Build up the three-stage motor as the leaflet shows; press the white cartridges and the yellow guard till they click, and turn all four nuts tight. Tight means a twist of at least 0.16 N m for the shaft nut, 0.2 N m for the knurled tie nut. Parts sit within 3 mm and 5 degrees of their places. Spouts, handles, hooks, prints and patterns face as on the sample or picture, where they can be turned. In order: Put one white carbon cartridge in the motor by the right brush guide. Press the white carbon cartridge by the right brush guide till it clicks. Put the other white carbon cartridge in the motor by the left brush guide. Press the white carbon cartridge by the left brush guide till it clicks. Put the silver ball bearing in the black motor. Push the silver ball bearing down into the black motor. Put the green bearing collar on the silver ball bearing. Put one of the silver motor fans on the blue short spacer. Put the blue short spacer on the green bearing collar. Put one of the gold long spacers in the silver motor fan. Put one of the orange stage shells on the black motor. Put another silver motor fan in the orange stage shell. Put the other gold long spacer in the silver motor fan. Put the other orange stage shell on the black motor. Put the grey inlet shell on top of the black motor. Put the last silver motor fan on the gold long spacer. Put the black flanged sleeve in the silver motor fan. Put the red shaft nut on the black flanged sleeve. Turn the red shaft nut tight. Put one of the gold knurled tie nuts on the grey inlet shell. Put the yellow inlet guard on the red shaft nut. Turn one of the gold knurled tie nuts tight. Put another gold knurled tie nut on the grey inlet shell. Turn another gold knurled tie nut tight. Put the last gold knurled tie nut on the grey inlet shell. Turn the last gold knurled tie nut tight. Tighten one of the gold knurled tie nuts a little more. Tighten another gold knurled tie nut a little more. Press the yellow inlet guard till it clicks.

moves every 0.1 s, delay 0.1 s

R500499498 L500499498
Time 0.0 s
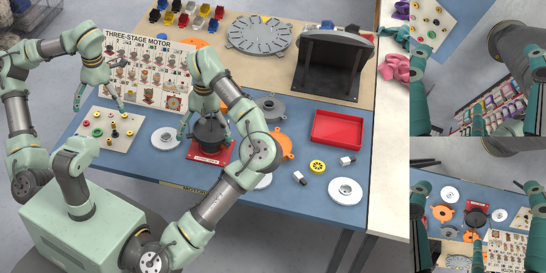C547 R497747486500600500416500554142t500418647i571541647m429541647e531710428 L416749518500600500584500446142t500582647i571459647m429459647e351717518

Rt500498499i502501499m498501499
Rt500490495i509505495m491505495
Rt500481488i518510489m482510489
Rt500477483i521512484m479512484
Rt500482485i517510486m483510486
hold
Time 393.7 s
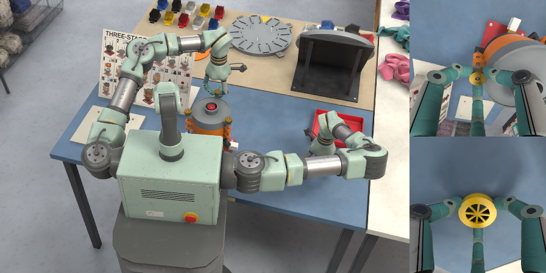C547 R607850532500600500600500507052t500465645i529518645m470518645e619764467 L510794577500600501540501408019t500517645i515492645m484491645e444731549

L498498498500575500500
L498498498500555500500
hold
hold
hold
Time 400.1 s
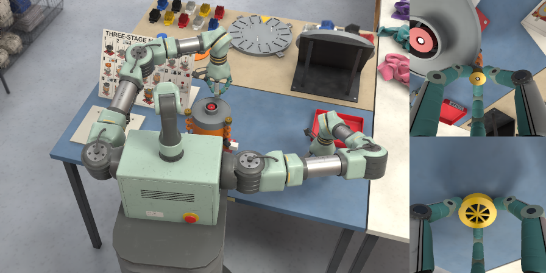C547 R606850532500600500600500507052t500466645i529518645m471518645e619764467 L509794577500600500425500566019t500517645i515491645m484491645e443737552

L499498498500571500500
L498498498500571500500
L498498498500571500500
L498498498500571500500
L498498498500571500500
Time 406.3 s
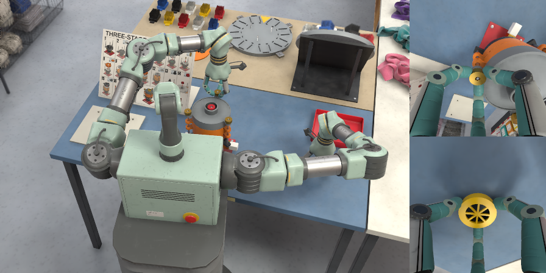C547 R606850532500600500600500507052t500466645i529518645m471518645e619764467 L510794577500600500557500418019t500517645i514490645m484492645e444731549

Li473526474m536507476
hold
hold
L497498498500508500500
L497498498500513500500
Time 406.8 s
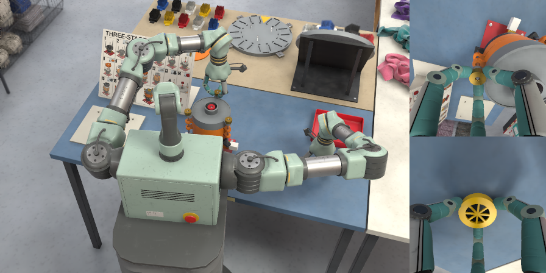C547 R606850532500600500600500507052t500466645i529518645m471518645e619764467 L510794577500600500549500413019t500517645i514490645m484492645e444730549

L497498498500513500500
L497498498500509500500t499476486i473527474
hold
hold
hold
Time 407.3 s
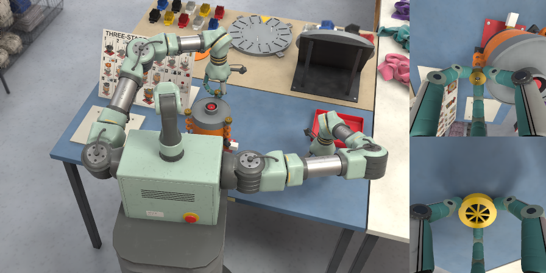C547 R606850532500600500600500507052t500466645i529518645m471518645e619764467 L510794577500600500538500408019t500517645i514490645m484492645e444730549

L498498498500508500500t499476486i474528474m536506477
L498498498500513500500
L498498498500513500500
L497498498500509500500
hold
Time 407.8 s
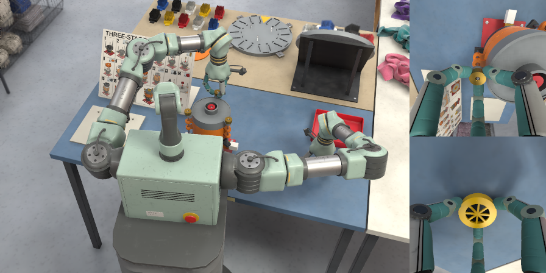C547 R606850532500600500600500507052t500466645i529518645m471518645e619764467 L510794577500600500530500405019t500517645i514490645m484492645e444730549

Lt499476486i474529474m537505476
hold
hold
L498498499500508500500
L499498499500514500500t499476485i473530472m535505477
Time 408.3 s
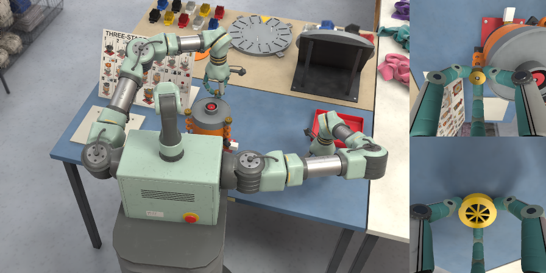C547 R606850532500600500600500507052t500466645i529518645m471518645e619764467 L509794577500600500527500404019t500517645i515490646m485492644e444730549

L499498499500514500500
Lt499476486m534504478
Lt499474485i474530472m517515487
Lt499475485i472516478m500518497
Rt501517494i473486487m525488489 Lt500478487i474499486m497515500
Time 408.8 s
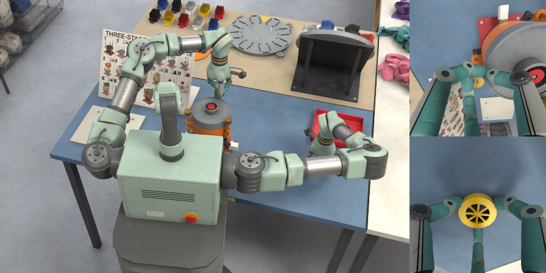C547 R607850532500600500600500507052t500466645i529518645m471518645e619764467 L510794576500600499514499401013t500512643i510511637m515492629e444730549

Lm500513497
Lt500514504i515482509m469488515
Rt501517495i472485487 L497499504501498500500t500517503i519480508m466486514
Lm465485514
Li513485504m466485512
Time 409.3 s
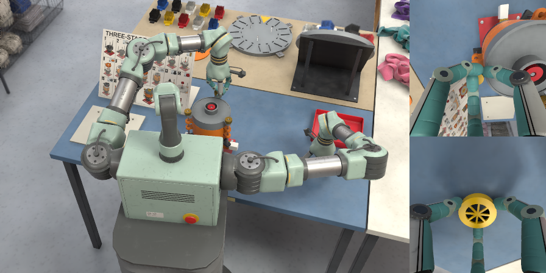C547 R606850532500600500600500507052t500465645i528518645m470518645e619764467 L510792577501600500514500401019t500524646i520497645m499493636e444729549

Rt501517494i474486488m525489490 L496499500i502490501m465486511
Rt501517494i475486489m524489490 L496489500500500501500i499494500m463486511
L496481496500492501500m462486510e504493496
L499474489500478500500m475493506e504490495
Rt501516495i474486488 L502473481500459500500m505504499
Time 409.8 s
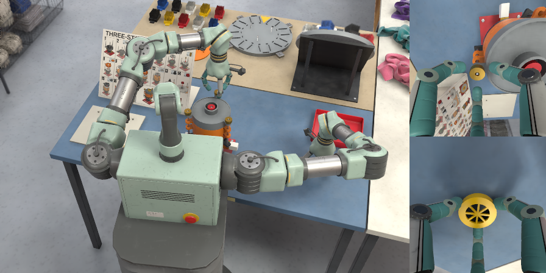C547 R606850532500600500600500507052t500466645i528518645m470518645e619765467 L509790577500600500515500401050t500529647i526485646m464480648e444728548

L504481476500443500500m516507498
L505490475500432500500m516506498
L505497475500426500500m510504499
L504499476500424499500
L503500476500423499500
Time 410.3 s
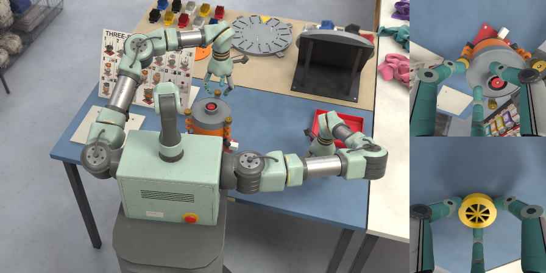C547 R606850532500600500600500507052t500465646i528518645m470518645e619764467 L512783568500600500584500446043t500529647i525485646m474485647e444724546

L503500475500424499500
L504500475500423500500
L504500475500424500500
L504499475500423500500
L504500475500424500500e505506501
